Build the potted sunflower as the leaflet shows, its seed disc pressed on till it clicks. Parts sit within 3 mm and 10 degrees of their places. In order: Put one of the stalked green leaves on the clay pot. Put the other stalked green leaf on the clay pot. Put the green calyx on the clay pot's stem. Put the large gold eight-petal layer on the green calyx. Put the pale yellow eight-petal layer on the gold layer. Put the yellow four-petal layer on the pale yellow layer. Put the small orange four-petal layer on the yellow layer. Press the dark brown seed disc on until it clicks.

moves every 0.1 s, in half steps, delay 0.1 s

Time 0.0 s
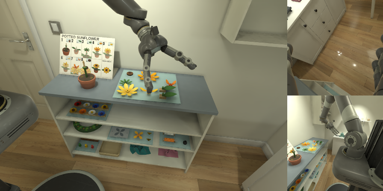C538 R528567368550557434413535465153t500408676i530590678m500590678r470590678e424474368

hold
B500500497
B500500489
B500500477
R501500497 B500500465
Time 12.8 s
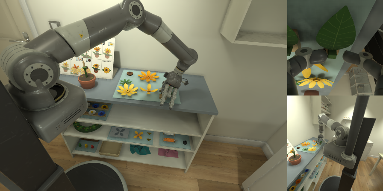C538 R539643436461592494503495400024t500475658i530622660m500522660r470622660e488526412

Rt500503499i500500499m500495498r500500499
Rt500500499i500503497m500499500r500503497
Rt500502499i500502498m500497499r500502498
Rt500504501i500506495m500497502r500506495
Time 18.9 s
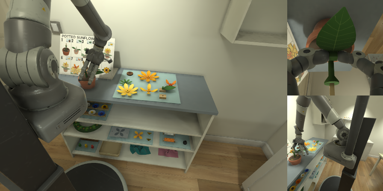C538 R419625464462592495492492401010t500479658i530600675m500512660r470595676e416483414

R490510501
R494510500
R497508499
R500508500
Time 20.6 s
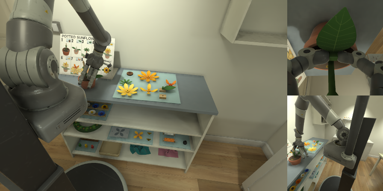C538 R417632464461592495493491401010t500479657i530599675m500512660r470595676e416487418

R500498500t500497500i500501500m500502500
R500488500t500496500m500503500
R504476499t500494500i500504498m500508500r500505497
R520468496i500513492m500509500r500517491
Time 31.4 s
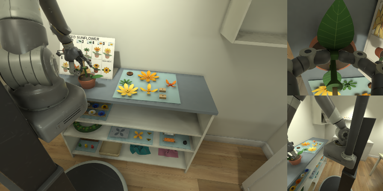C538 R402626468516599505515493599010t500481657i530597676m500514660r470594676e403478407

hold
hold
R503504501502498499500
R503508501504498499500
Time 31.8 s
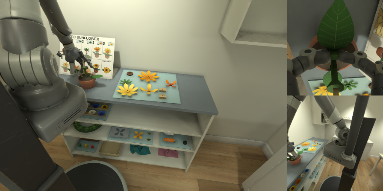C538 R402626468516599505514492599010t500481657i530597676m500514660r470594676e403479407

R502510499
R500510500
R500512500
R500512500
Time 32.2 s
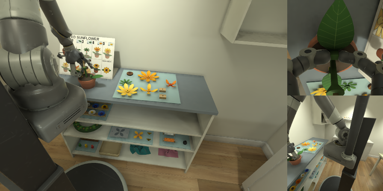C538 R402629468516598506514491599010t500481657i530597676m500514660r470594676e402480408

R500510500
R500508500
R500510500
R500510500
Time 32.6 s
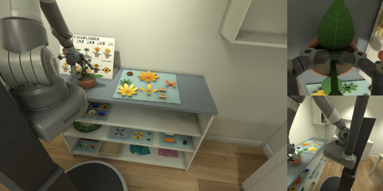C538 R402631468516598506514491599010t500481657i530597676m500514660r470594676e401481409

hold
hold
R499500498
hold
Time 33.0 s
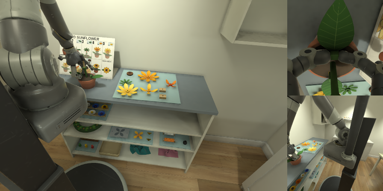C538 R402632468516598506514491599010t500481657i530597676m500514660r470594676e401481410

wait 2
Rt500502500m500495498
R500498500t500500499m500499500
Rt500498500m500501500
R500496500t500497500m500503500
R500488500499500498500t500496500m500504500
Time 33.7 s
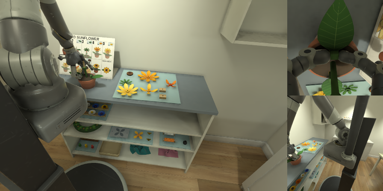C538 R402631468516598506514491599013t500479657i530597676m500515660r470594676e401481409

R500474500t500501500m500500499
R495456504t500495500i500508496m500507500r500509496
R489440510503502501500t500496500i500516490r500517491
R488424521508508504500i500521487r500517491
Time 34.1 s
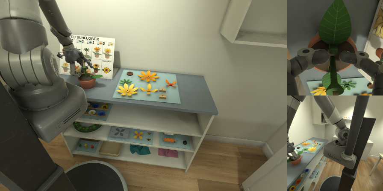C538 R401622469516598507515490598023t500476657i530603672m500521660r470602673e402476404

R491412530510518505500i500518487r500516489
R505410542518530509500t500499501i500512490r500514490
R526418553523540513500i500506495r500511491
R553436554524546515500r500507494
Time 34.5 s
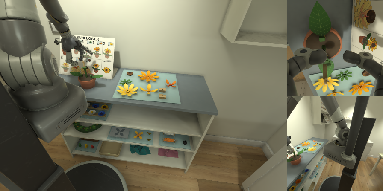C538 R401605477513598515532481593027t500473657i530618663m500524660r470619662e406469394

R576454553525550517500i500506495r500504497
R594476537523550520500i500504496
R603494519521550520500i500502498
R605518499519552519500
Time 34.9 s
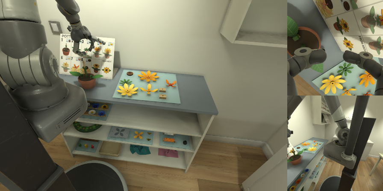C538 R418597487508596529567474570028t500473658i530624658m500524660r470625657e414467391

R599536489516550518500
R593552482514550517500
R590560479512550517500
R586566480510550518500
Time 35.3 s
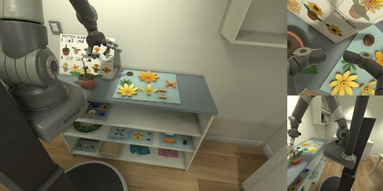C538 R440605485508593536591479535028t500473658i530624657m500524660r470625657e423468395

R583568484509550516500
R579572485507550515500
R576570488504548511500
R570566490503538510500
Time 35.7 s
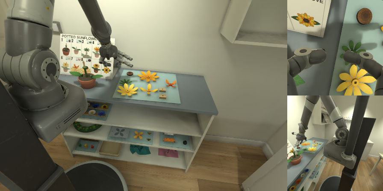C538 R459621481511592537599490496028t500473658i530624657m500524660r470625657e435476405

R562560490502530506500
R553548489501518504500
R541538491503508501500
R531528492
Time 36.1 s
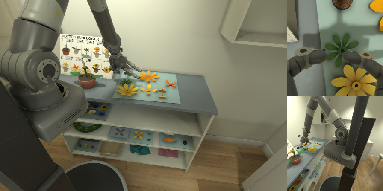C538 R472633479514592536597495476028t500473658i530624657m500524660r470625657e446483410

R522518495
R510508497
hold
hold
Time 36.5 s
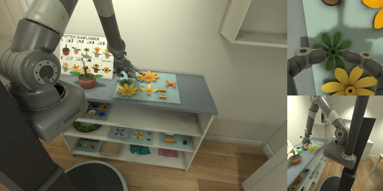C538 R476637478514592536597495476028t500473658i530624657m500524660r470625657e450485410

hold
R500508500
R502518499
R502528499497502499500
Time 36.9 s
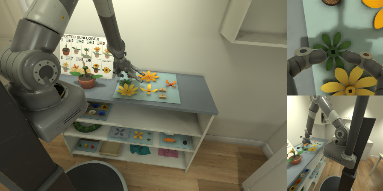C538 R476638478514592536597495476028t500473658i530624657m500524660r470625657e451486411

R501532502
R498530501
R501526497
R502520499
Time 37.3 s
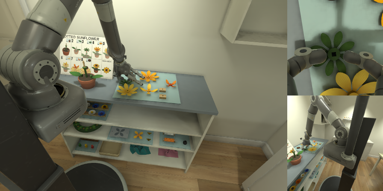C538 R476644478515592535597494475028t500473658i530624657m500524660r470625657e452491415

R500516500
R498510501
R500506500
hold
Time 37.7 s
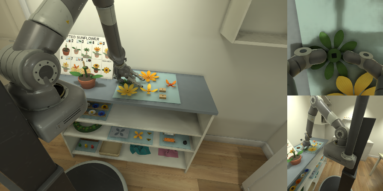C538 R476647478515592535597494475028t500473658i530624657m500524660r470625657e453493416

hold
Rt500504500m500495500
Rt500505500
Rm500495500
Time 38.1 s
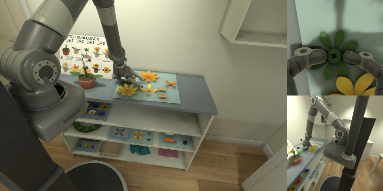C538 R476648478515592535597494475024t500475658i530624657m500522660r470625657e454493416

Rt500504500m500495500
Rt500499500m500498499
Rt500501498i500497503m500495497r500497502
Ri500493506r500494505
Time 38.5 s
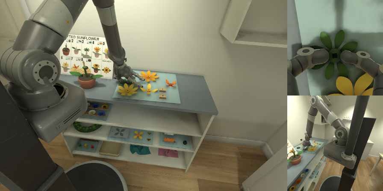C538 R476648478515592535597494475019t500477658i530624657m500519660r470624658e453493416

R500500500t500503499m500495498r500493506
R500498500i500494505m500495498r500492506
R500492500t500504499i500493505m500494498r500492506
R500484500t500505498i500492506m500493497r500492506
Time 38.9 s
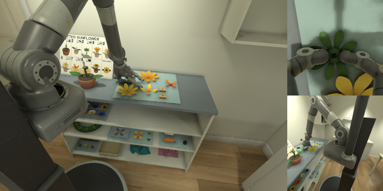C538 R476647478515592535597493475018t500477658i530616664m500518660r470616664e453492416

R498476501i500492506m500494498r500492505
R500470500t500503499i500493505m500496499r500492505
R500464500i500498501r500493504
R499464498t500502499i500504497
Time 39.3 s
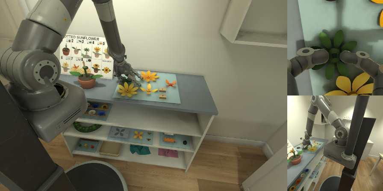C538 R476640478515592536597494475018t500477658i530607671m500518661r470607670e450488413

R500470500i500504497r500499501
R500478500i500501499r500501500
R500488500
hold
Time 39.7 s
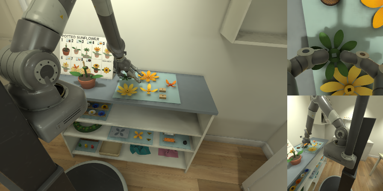C538 R476635478515592535597494475018t500477658i530610669m500518661r470607671e448484411

Ri500498501r500501499
hold
R500498500
R496486499
R491470499503500501500
R482452495503500503500
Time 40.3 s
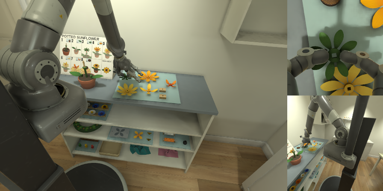C538 R475633478515592536597494475018t500477658i530608670m500518661r470607670e446482409

R472438492504502505500
R453422492504502505500
R438414491501502504500t500503498i500497501m500495497r500498501
R422414487501502504500i500495503m500494497r500495503e425448438
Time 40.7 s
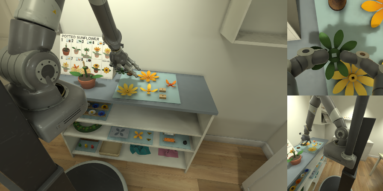C538 R465616476512592538596498474018t500477658i530607670m500518661r470607670e436471397

R413420486t500504498i500492504m500493497r500492504e433454431
R411432485498502501500i500493504r500492504e435464435
R407442484498504501500t500505498i500493504m500492496r500493503e441472441
R400452484497504499500i500495503r500495502e451478447
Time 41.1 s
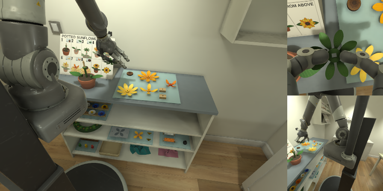C538 R445600473512591539596500472018t500477658i530599674m500518661r470598674e422462383

R394462484497504499500i500496502r500497502e464484453
R396474485495504497500r500498501e468492466
R403488485494504496500e467498483
R414504488494504496500
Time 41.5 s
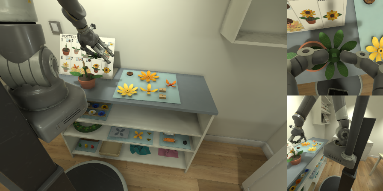C538 R426594469514592536595497469018t500477658i530595676m500518661r470595676e414460375

R431516489497502497500
R451518493497502497500
R469518495t500504498i500499500m500494497r500499501
R482512497t500502498i500502499m500496498r500502499
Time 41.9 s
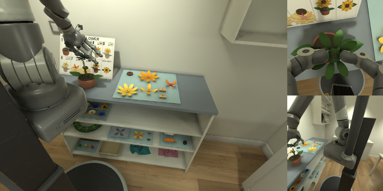C538 R412597467518592534594493467018t500477658i530595676m500518661r470595676e408461377

Ri500506497r500506497
R500500500501498502500i500509496r500509496
Ri500509496r500509496
R500500500i500506496r500506497
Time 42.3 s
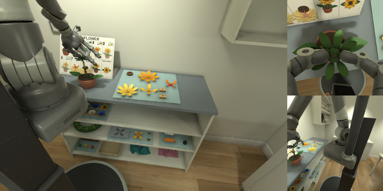C538 R411598467518592534594494468018t500477658i530601673m500518660r470602673e408461377

hold
R502502499500502500500
R502508499i500502499r500502499
R501510502501502502500
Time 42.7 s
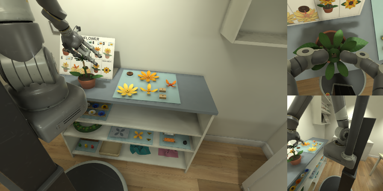C538 R411598467518592534594494467018t500477658i530605670m500518660r470606671e407462378

R500512500
R500512500
R500510500
R500514500
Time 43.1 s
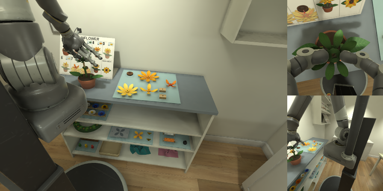C538 R411601467517593534594495466018t500477658i530607670m500518660r470607670e406462380

R501518497
R500522500
R500522500
R500522500
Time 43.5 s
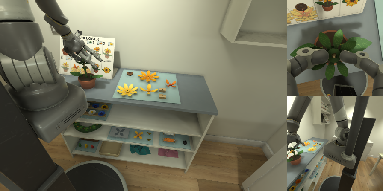C538 R411605467517593534594495466018t500477658i530607670m500518660r470607670e404464383

R502522499
R502522499
R500520500
R500518500
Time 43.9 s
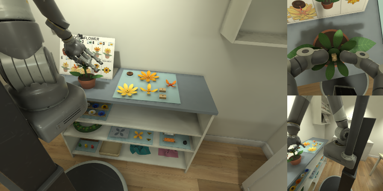C538 R411610467517593534594495466018t500477658i530607670m500518660r470607670e401466386

R500512500
R500506500
hold
hold
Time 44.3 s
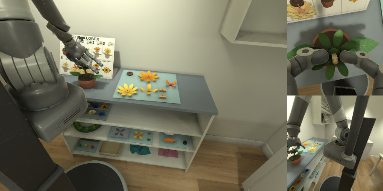C538 R411612467517593534594495466018t500477658i530607670m500518660r470607670e400467388

Rt500502499m500498499
R500500500t500501500m500499500
R500498500t500499500m500501500
R500496500t500497500m500503500
R500486500t500496500m500504500
R500472500t500497500i500508495m500505500r500508495
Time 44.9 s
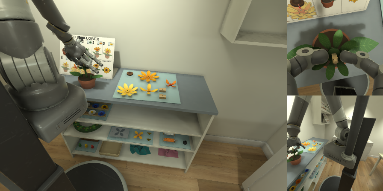C538 R411612467517593534594495466021t500475658i530607670m500519660r470607670e401466386

R502450499t500499500i500513491m500504500r500512491
R504430501i500513490r500513490
R521414506500498500500i500510492r500509492
R542410512499496498500i500507495r500506495
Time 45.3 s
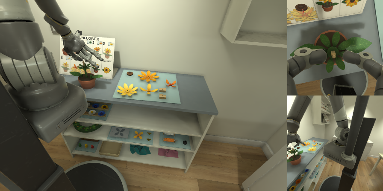C538 R413596468517592534594495467027t500474658i530620660m500524660r470620660e409461376

R570422521499494498500r500504497
R594444530499492498500
R608468534500488500500
R613488537502484499500
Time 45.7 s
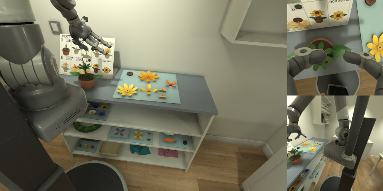C538 R432583474515592535596494473027t500474658i530624657m500524660r470625657e418459371

R612502535501482497500
R610514534501484497500i500500499
R605522533501484497500
R605528531503482497500i500501499
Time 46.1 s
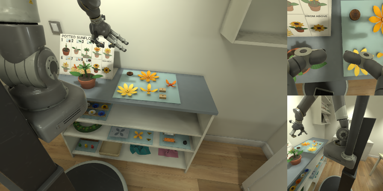C538 R453585481512592537599493484027t500474658i530623658m500524660r470625657e426462381

R602536530504482499500
R600544530502484499500
R601550532502484499500
R598556531502482499500
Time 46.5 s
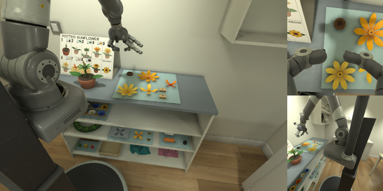C538 R475594488508592539600493497027t500474658i530625656m500524660r470624657e442469392

R598564529504482501500
R593570528504482501500
R588578526503482501500
R582582526503482501500
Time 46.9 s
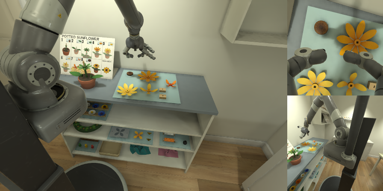C538 R497608494502591541599493511027t500474658i530625657m500524660r470624657e464483400

R573584523504482501500
R561580520504484501500
R547572516502486499500
R533562512502490499500
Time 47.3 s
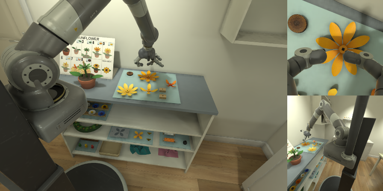C538 R513628500494591542597495525027t500474658i530625657m500524660r470624657e480502404

R524548509502494499500
R515534506
R507520502
R501508502
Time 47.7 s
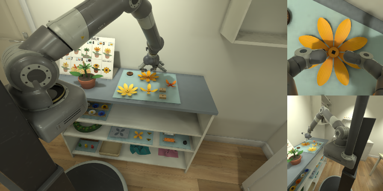C538 R518636501493590542596495528027t500474658i530625657m500524660r470624657e485510406

hold
hold
hold
R500500500
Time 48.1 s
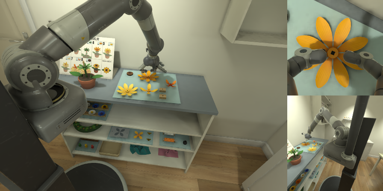C538 R517636501493590542596494527027t500474658i530625657m500524660r470624657e485510406

R500502500
R500510500
R502520499
R502528499
R500532500
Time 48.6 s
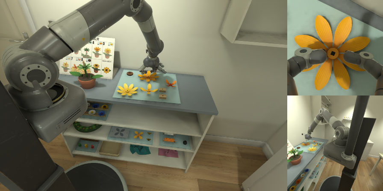C538 R518641501493590542596494527027t500474658i530625657m500524660r470624657e486512407

R500530500
R500526500
R500520500
R499516498
